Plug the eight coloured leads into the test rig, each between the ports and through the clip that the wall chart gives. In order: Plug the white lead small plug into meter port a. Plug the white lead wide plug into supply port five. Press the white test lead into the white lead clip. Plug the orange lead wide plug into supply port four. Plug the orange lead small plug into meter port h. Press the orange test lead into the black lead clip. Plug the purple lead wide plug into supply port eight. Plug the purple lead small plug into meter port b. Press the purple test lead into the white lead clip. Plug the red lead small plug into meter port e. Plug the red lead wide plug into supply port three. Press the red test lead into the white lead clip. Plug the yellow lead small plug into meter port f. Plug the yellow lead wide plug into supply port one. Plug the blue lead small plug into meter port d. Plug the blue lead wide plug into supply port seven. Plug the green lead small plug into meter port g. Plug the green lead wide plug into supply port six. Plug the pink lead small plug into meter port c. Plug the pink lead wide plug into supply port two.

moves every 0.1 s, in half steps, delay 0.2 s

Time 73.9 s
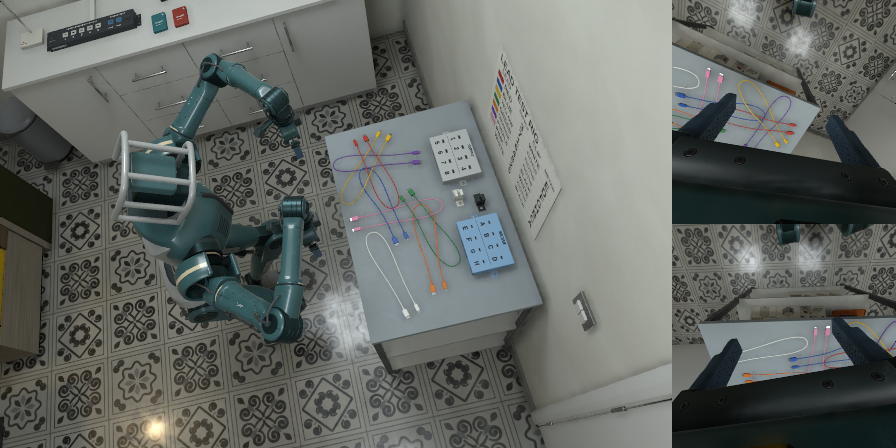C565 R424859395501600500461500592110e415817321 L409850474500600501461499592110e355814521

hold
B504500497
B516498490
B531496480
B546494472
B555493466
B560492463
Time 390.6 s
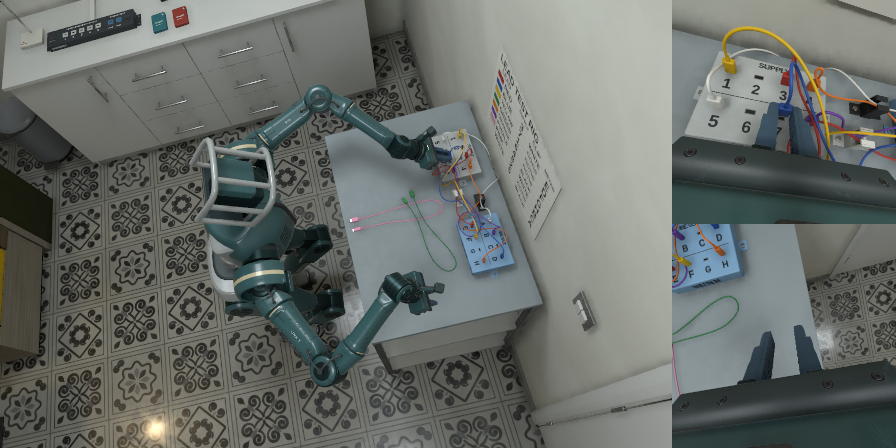C565 R510884352543590509520500402025e436867301 L532909484575564515520500402015e429851512

L502512498
L502514498
L500516500
L500522502
L500532502e505508495
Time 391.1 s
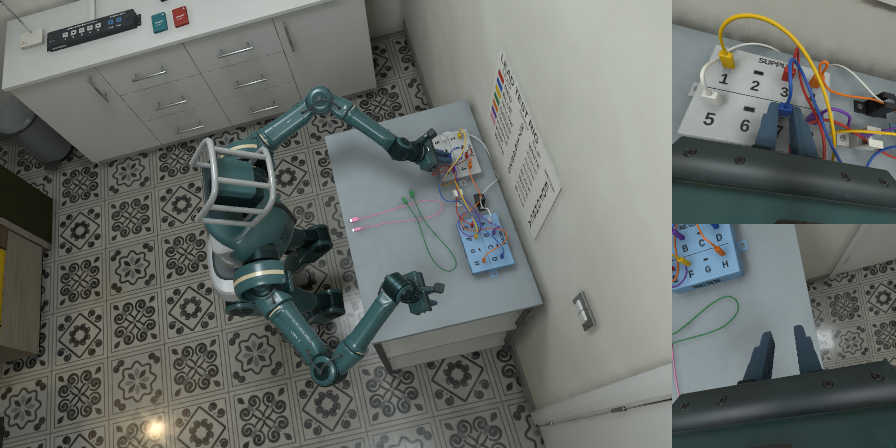C565 R510884352543590509520500402025e436867301 L532912484575564515520500402015e430853511

L500536500
L500534500
hold
L500520500
L500514500
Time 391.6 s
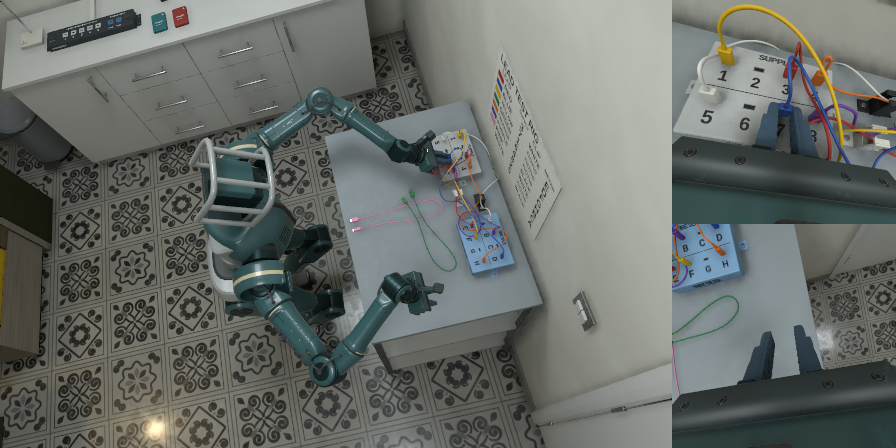C565 R510884352543590509520500402025e436867301 L532914484576563515520500402015e430853511

L500506500
L500498500
L500496500
hold
hold
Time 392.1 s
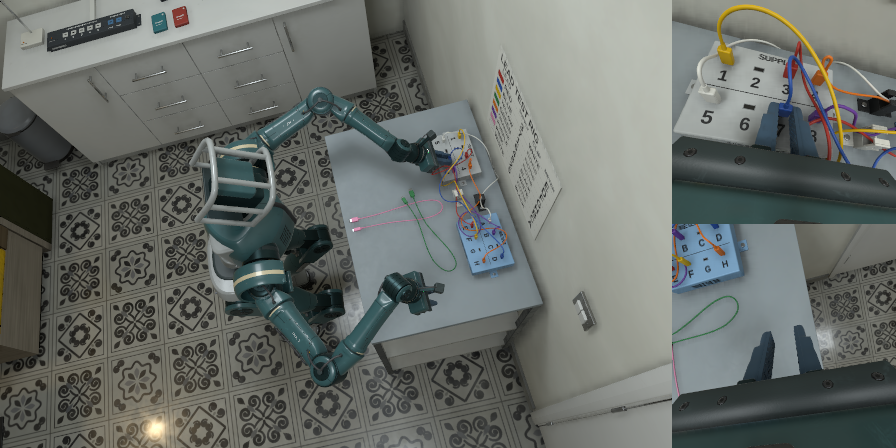C565 R510885352543590509520500402025e436867301 L532914484575564515520500402015e430853511

hold
hold
L500492500
hold
hold
R498502512503502505500 L500494500500500498510
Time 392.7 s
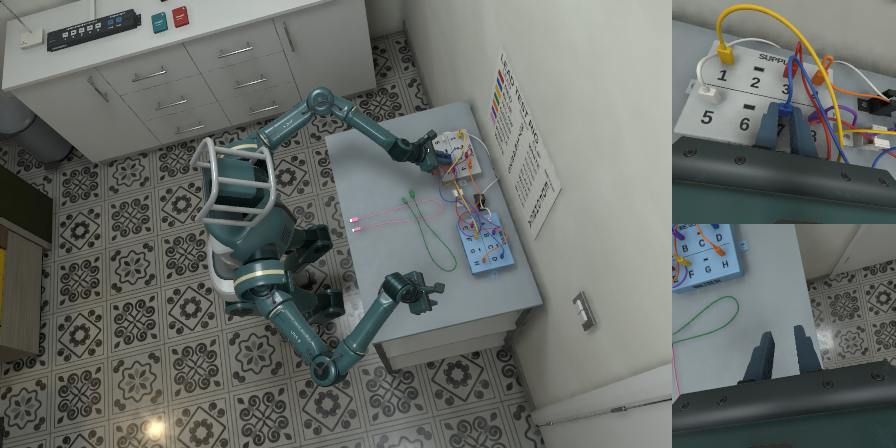C565 R510884352543590509520500402025e436867301 L532914484575565515520500402015e430853511

R495504526507506507500 L500494500500500498509
R491510547513514515500
R487514567518520520500 L496504499
R484518589521524527500 L490498498
R482518602522528531500 L482486496
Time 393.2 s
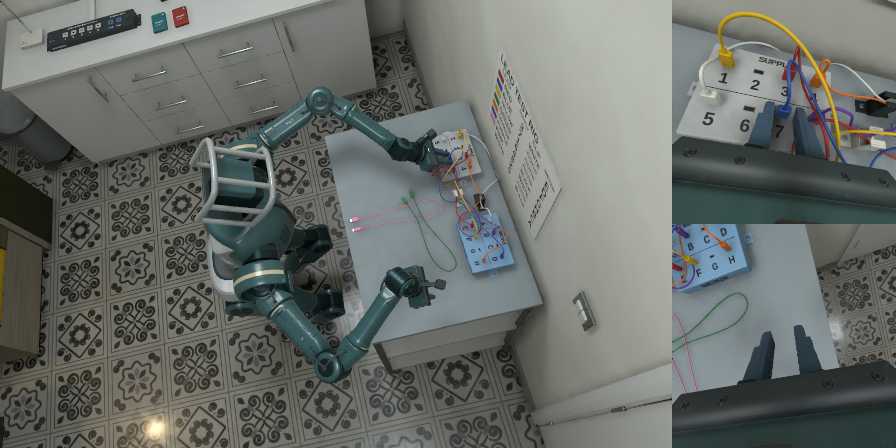C565 R509886359536592512513508401025e439867303 L533913484575564515520500402024e430852511

R481520608524530533500 L473470495
R481520608524530535500 L464454495
R481520608521532537500 L453438501500500502500e466452526
R482518609519532536500 L443430509499500504505
R481518608517532538500 L435432528498500508500
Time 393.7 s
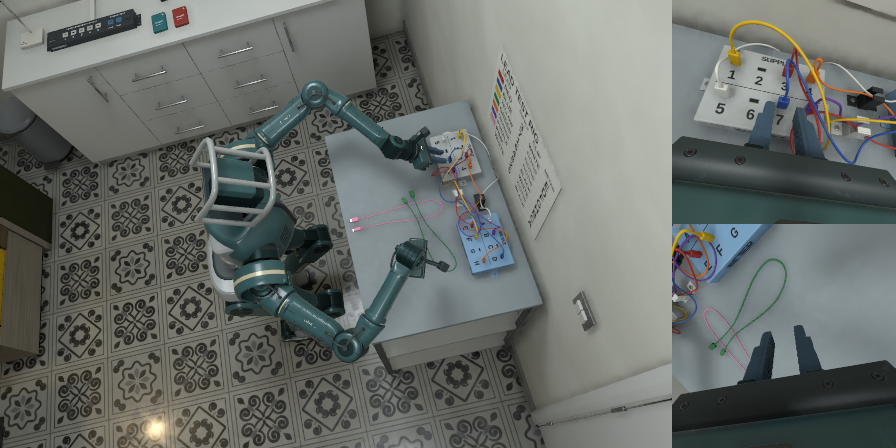C565 R504891386514596525482527405025e451869317 L526906483575564515519500402024e427848515

R481518608517530538500 L427442549497500514500
R480518610515530540500 L420458572498500520500
R482516609513530539500 L415470587497500524500e416486563
R482516609510530541500 L413478597495500524500e413494560
R481518606510528543500 L413480601495500526500
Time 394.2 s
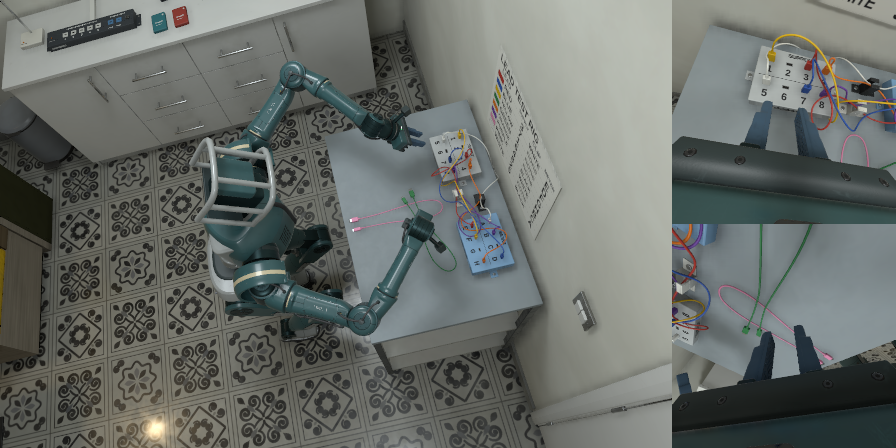C565 R499896415489592538447527420025e460872336 L507891494568572514520500402029e412838527

R482522600508526540500 L411480601497500526500
R486530589505522536500 L413480597497500526500
R487542575504518529500 L421482588495500524500
R490550561504514523500 L432484574496500520500
R493552544501510516500 L450488555497500514500
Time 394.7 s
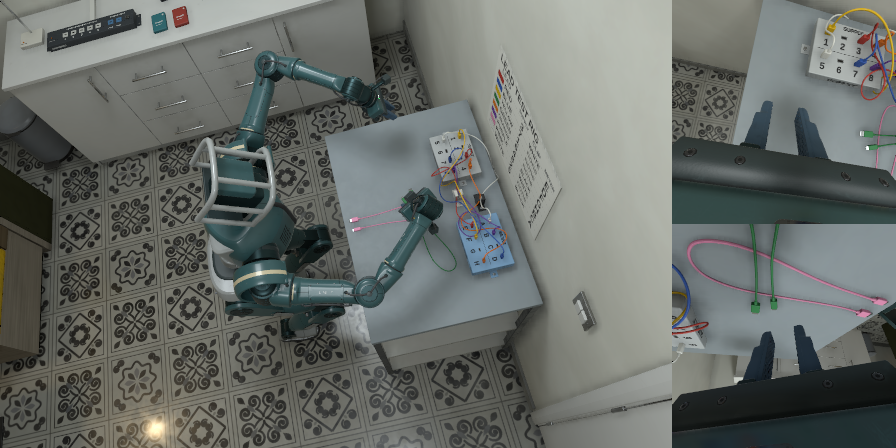C565 R495902440468582548424509436025e464876357 L485885519551585510520500402029e390840541

R496548530502506511500 L468494537498500510500
R498536520501504506500 L484498519
R500524512501504504500
R499510506
hold
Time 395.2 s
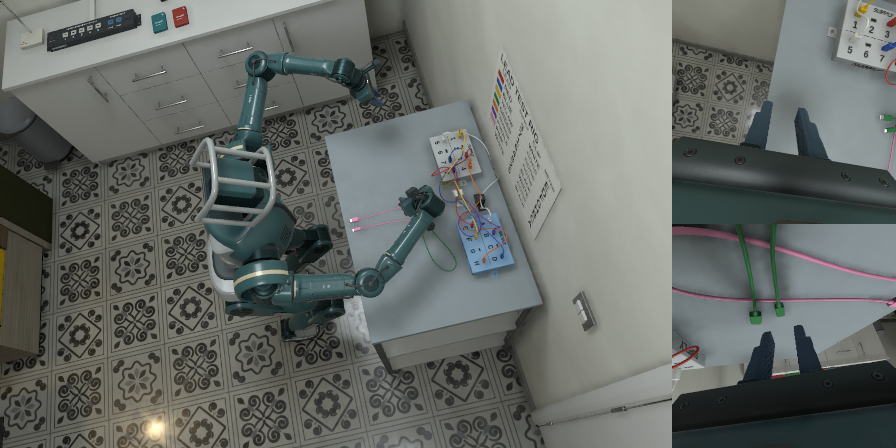C565 R493913450462577552419500441025e463883366 L475883529543590508519500402029e380844545

hold
R500500500
hold
L502502500
L502504500
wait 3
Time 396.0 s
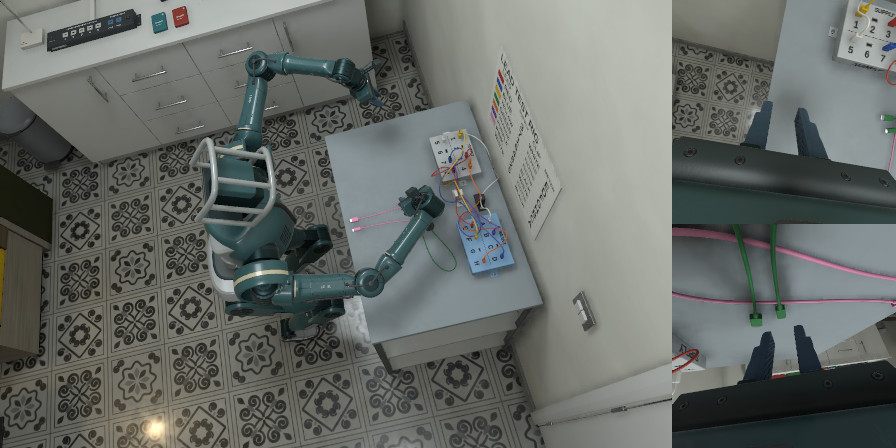C565 R493914450462576552418500442025e463883366 L476884529543590508519500402029e381844545

R500510502500506500500
R498522502500512500500
R496534501500514500500
R498536502500512500500
R498528502500508500500
R500518502
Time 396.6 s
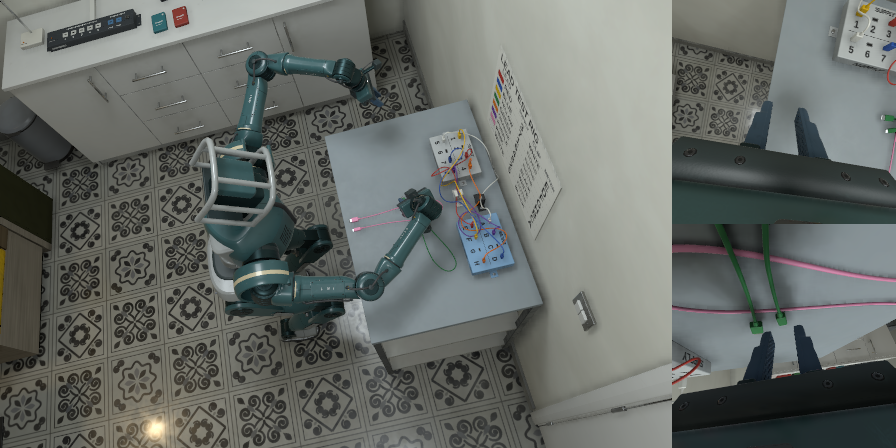C565 R493918450466576555415500448025e463886363 L475884529543590508519500402029e381844545

hold
hold
R500502500500500500475
hold
hold
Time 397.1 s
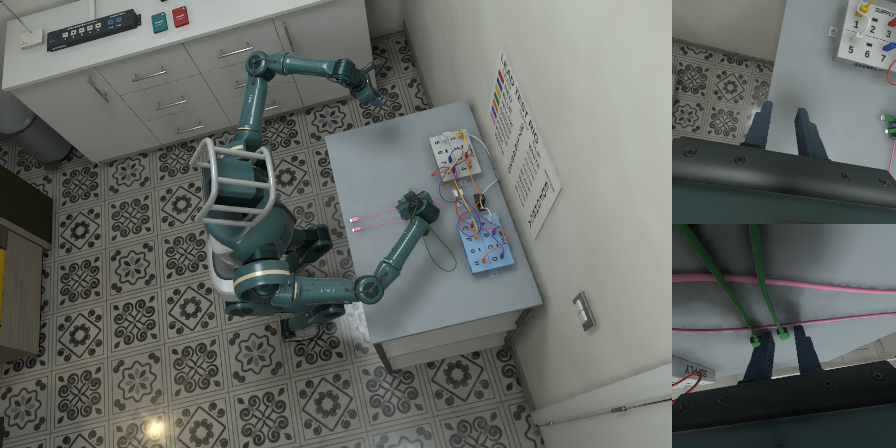C565 R492922451468576556413500451025e462889362 L475884529543590508519500402029e380844545

hold
hold
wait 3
R500494500498498498500
R500484500499496494500
R502466500503494486500
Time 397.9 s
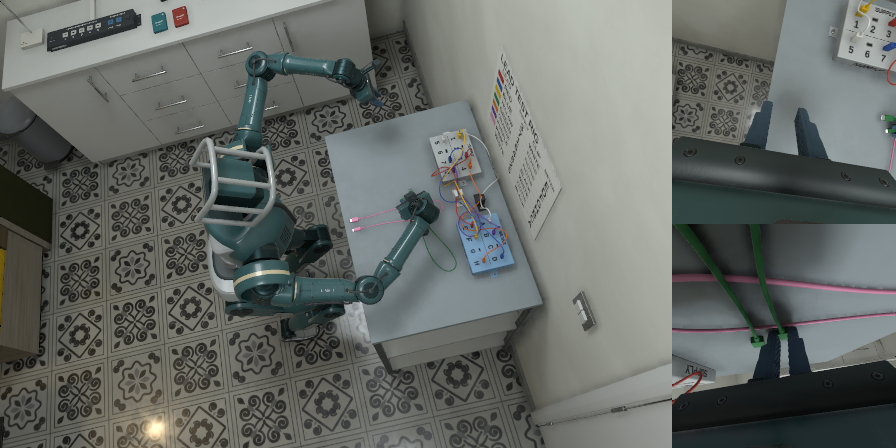C565 R492922451468576556413500451011e462889362 L475884529543590508519500402029e380844545

R502450498504490478500
R502428498504486468500
R504410499503482462500
R505400495502480458500
R504396493501478455500
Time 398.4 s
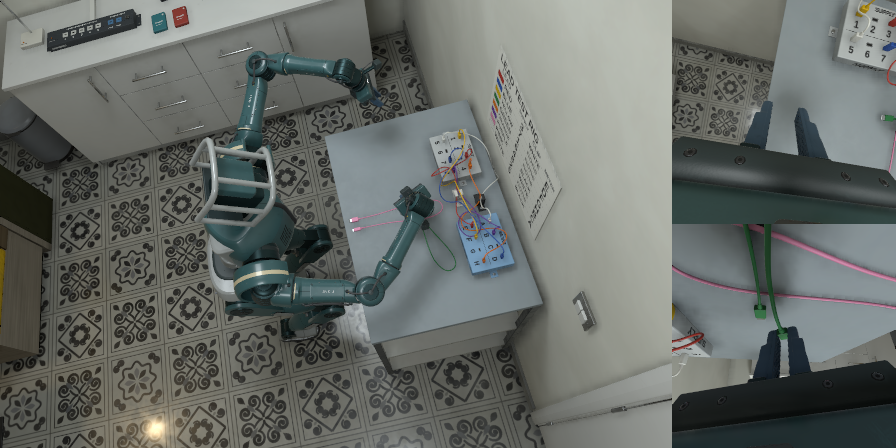C565 R493910451478580555419517443011e463883359 L476884529543590508519500402029e380844545

R502392492499476453500
R502390490499476453500
R500392488497476453500
R501392484495476454500
R500392482493476454500
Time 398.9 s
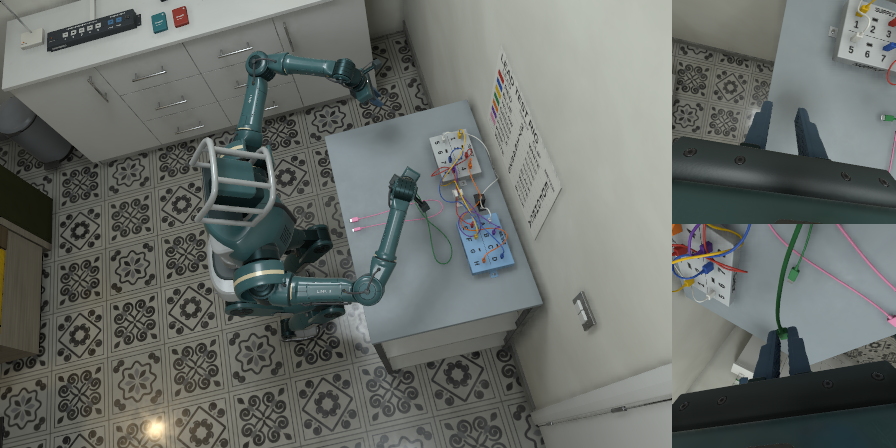C565 R494882448502585553446546429011e464868356 L475884529543590508519500402029e381844545

R498392481491476453500
R496394477491476453500
R495392475489476455500
R494392470487478455500
R490392469485478454500
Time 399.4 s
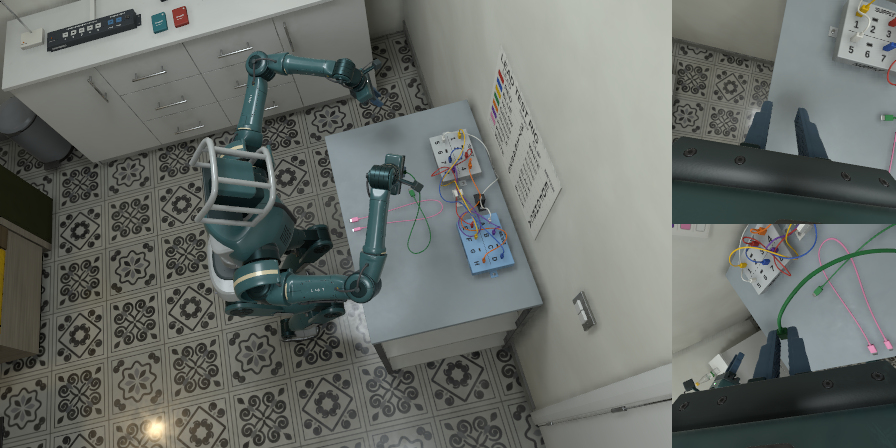C565 R493854443526583550485555418011e462851354 L476884529543590508519500402029e381844545

R489396465483478454500
R489396463482478456500
R486398458480480455500
R485398454478480455500
R481400451478482457500
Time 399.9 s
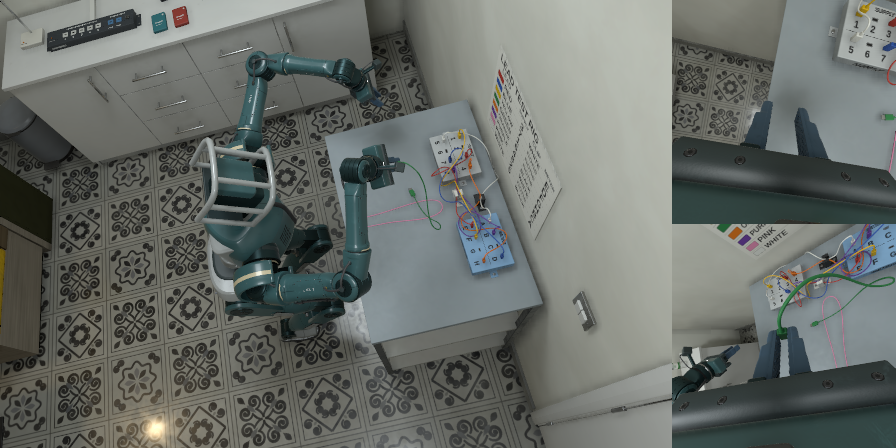C565 R490826434548575546522540411011e456835352 L476884529543590508519500402029e381844545

R480404447476482458500
R477408442474484456500
R476410438474484456500
R472416435474486458500
R472422433472488458500
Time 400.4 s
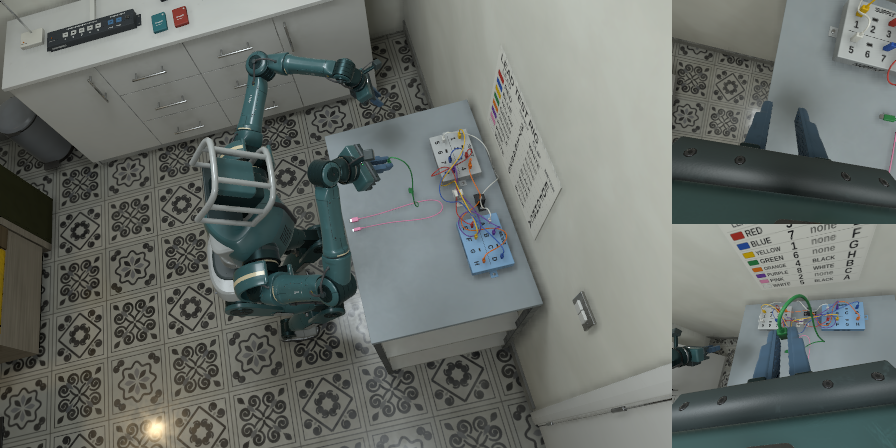C565 R485801420568561541547507412011e448823346 L476884529543590508519500402029e381844545

R471430433470488457500
R472438435469490459500
R473450440471492464500
R474460444472494466500
R476470448479496473500
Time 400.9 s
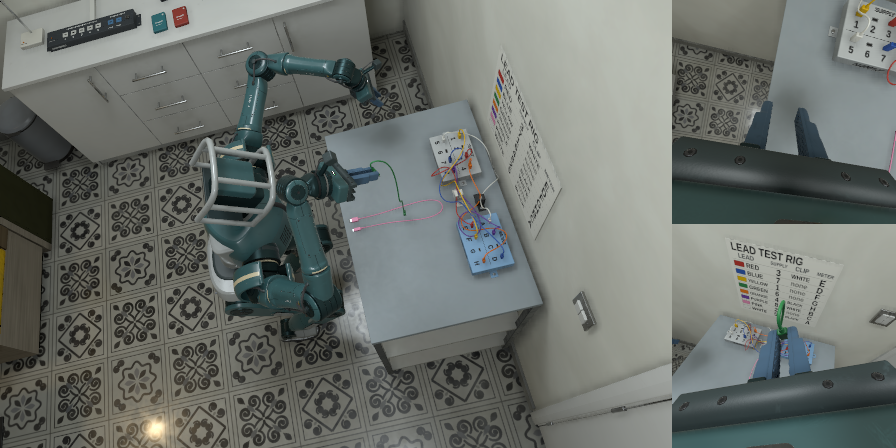C565 R477782403583542535551466421011e439817336 L475884529543590508519500402029e380844545

R478476455485498483500
R483484464492498490500
R485488471
R490492480
R494496487
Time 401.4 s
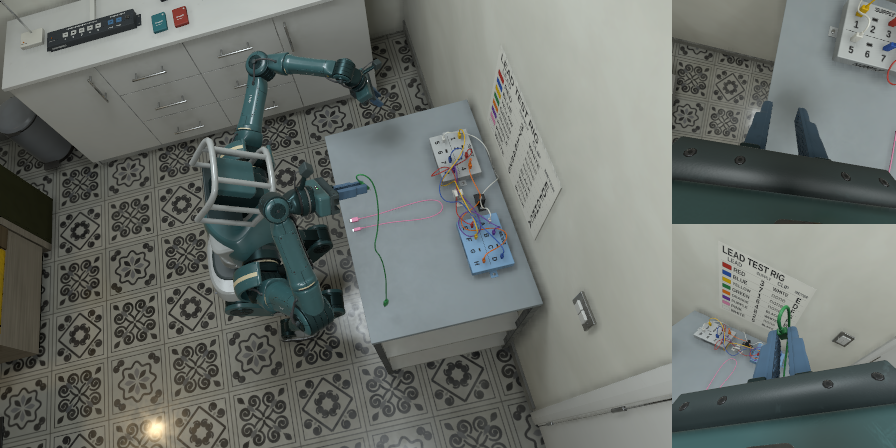C565 R472776391589531533545446429011e434817327 L475884529543590508519500402029e380844545

R497498493
hold
R500500500
hold
hold
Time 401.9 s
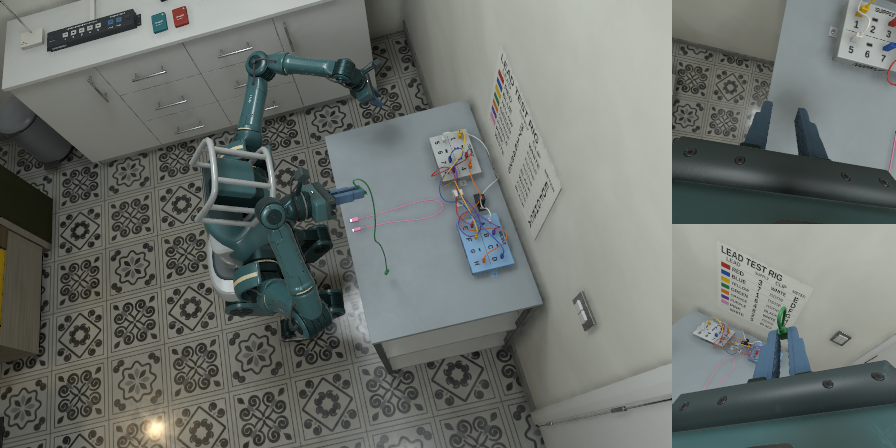C565 R470775389589532533545446429011e433817326 L475884529543590508519500402029e380844545

hold
hold
hold
hold
hold
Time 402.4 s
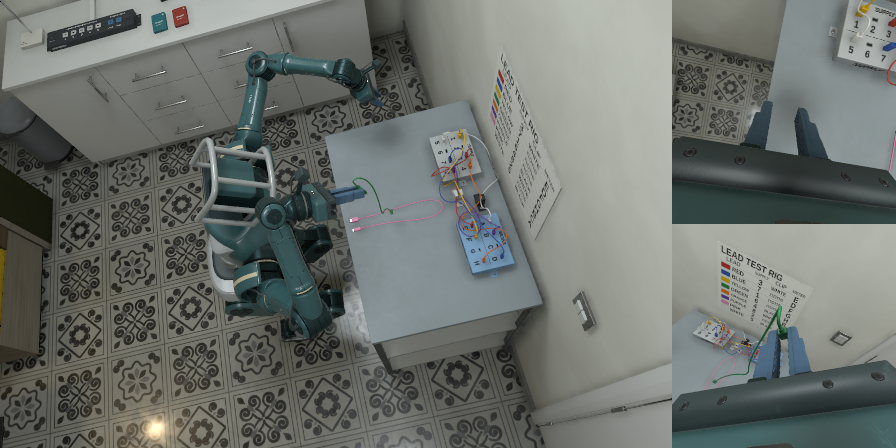C565 R470775389589532533545446429011e433817326 L475884529543590508519500402029e380844545

hold
hold
hold
hold
hold
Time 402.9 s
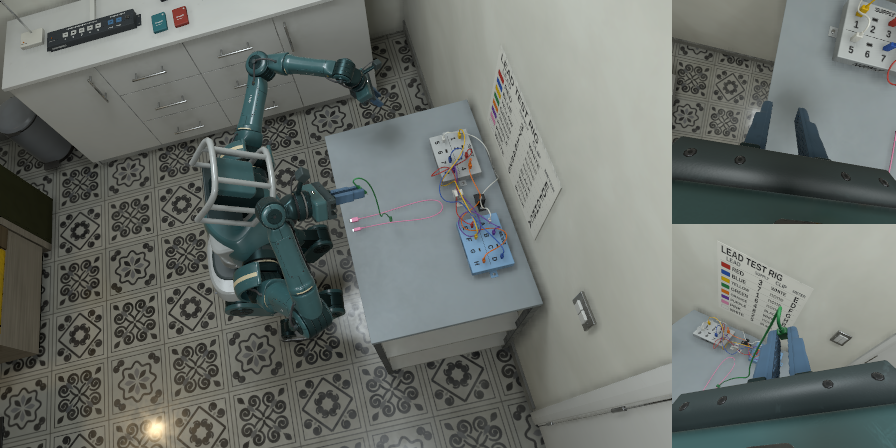C565 R470775389589532533545446429011e433817326 L476884529543590508519500402029e380844545

hold
hold
hold
hold
hold
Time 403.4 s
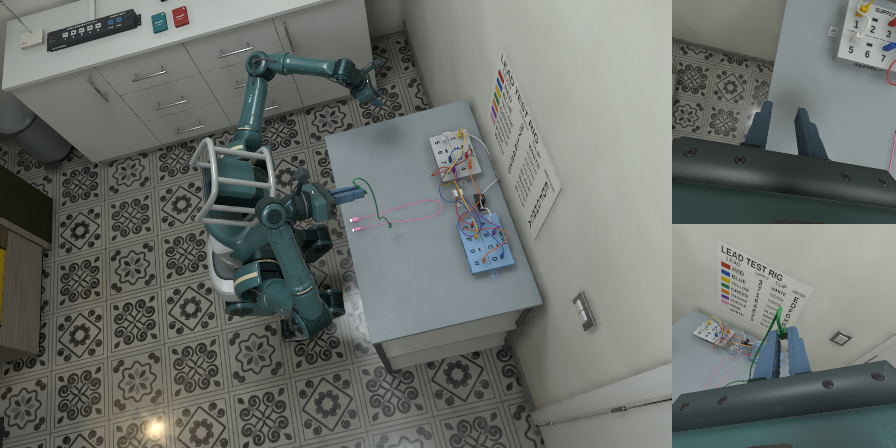C565 R470775389589532533545446429011e433817326 L476884529543590508519500402029e380844545

hold
hold
hold
hold
hold
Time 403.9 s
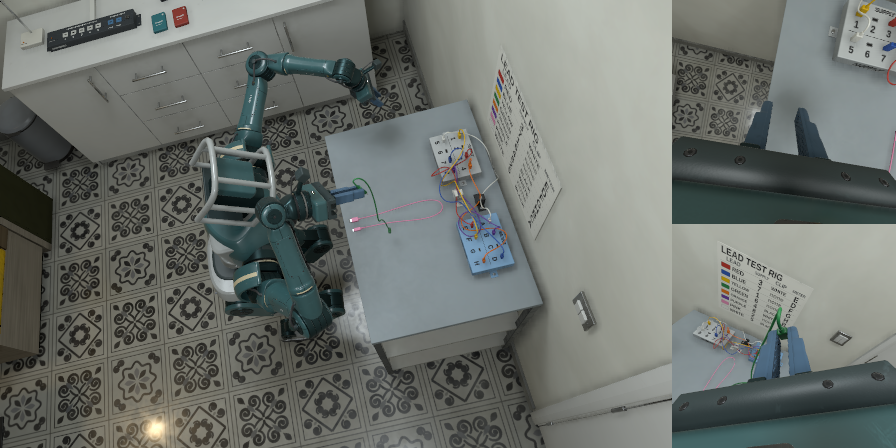C565 R470775389589532533545446429011e433817326 L476884529543590508519500402029e380844545

hold
hold
hold
hold
hold
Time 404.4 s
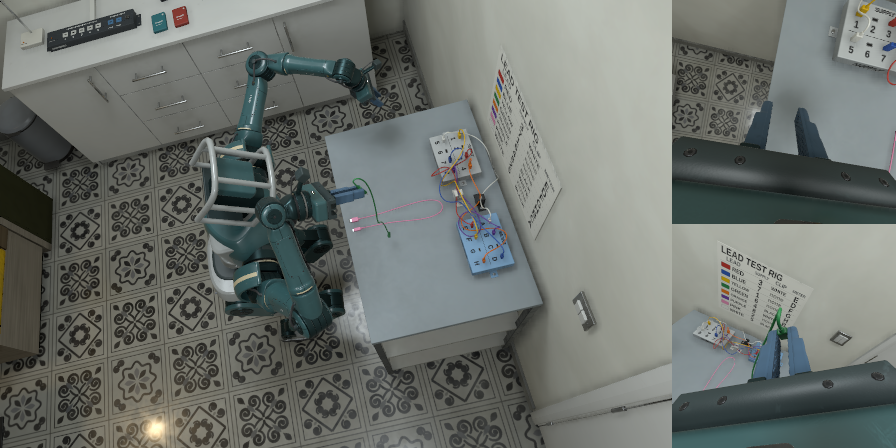C565 R470775389589532533545446429011e433817326 L476884529543590508519500402029e380844545

hold
hold
hold
hold
hold
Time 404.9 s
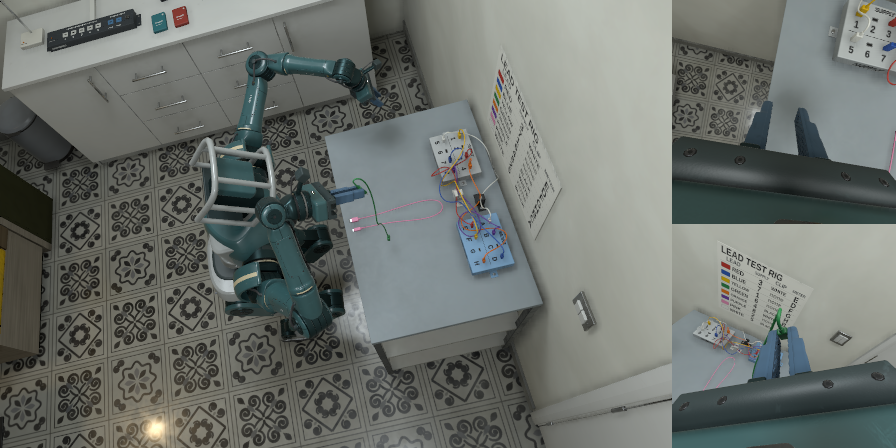C565 R470775389589532533545446429011e433817326 L475884529543590508519500402029e380844545

hold
hold
hold
hold
hold
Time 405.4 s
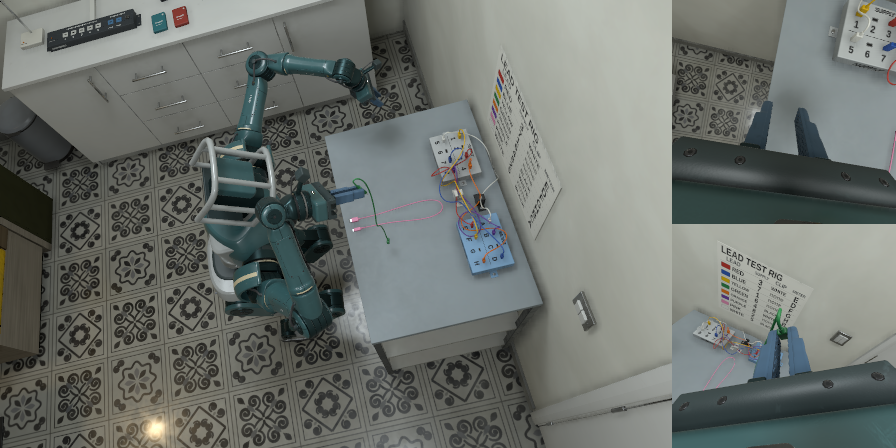C565 R470775389589532533545446429011e433817326 L476884529543590508519500402029e380844545

hold
hold
hold
hold
hold
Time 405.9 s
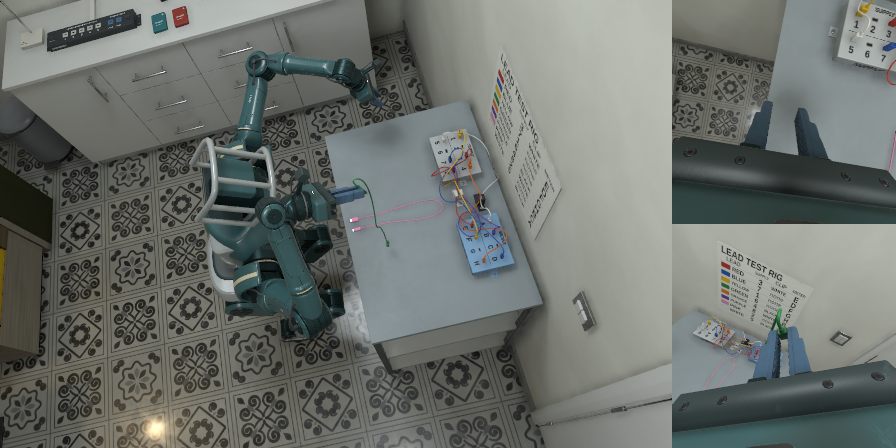C565 R470775389589532533545446429011e433817326 L475884529543590508519500402029e380844545

hold
hold
hold
hold
hold
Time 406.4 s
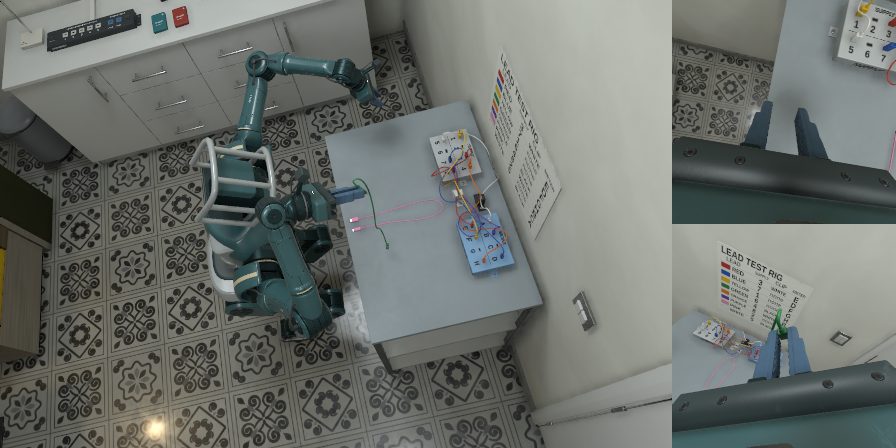C565 R470775389589532533545446429011e433817326 L476884529543590508519500402029e380844545

hold
hold
hold
hold
hold
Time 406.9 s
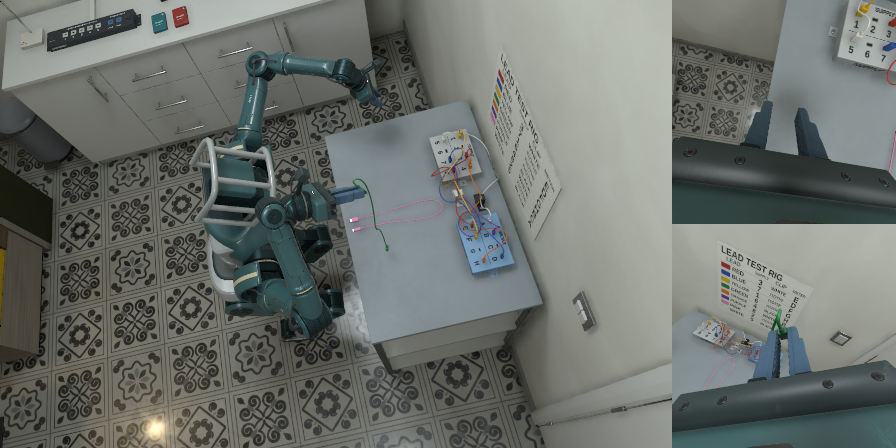C565 R470775389589532533545446429011e433817326 L475884529543590508519500402029e380844545

hold
hold
hold
hold
hold
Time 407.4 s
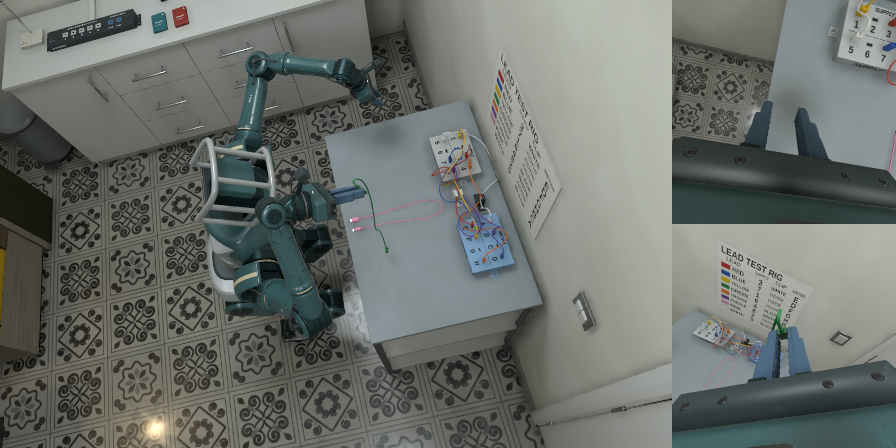C565 R470775389589532533545446429011e433817326 L476884529543590508519500402029e380844545

hold
hold
hold
hold
hold
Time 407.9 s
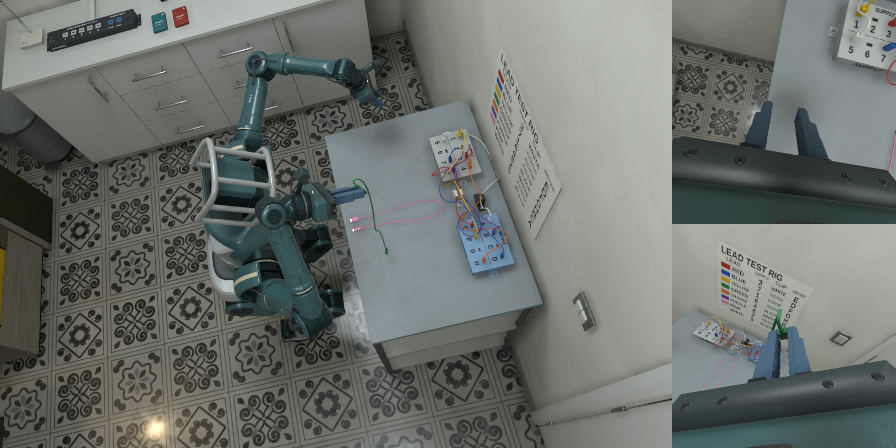C565 R470775389589532533545446429011e433817326 L475884529543590508519500402029e380844545

hold
hold
hold
hold
hold
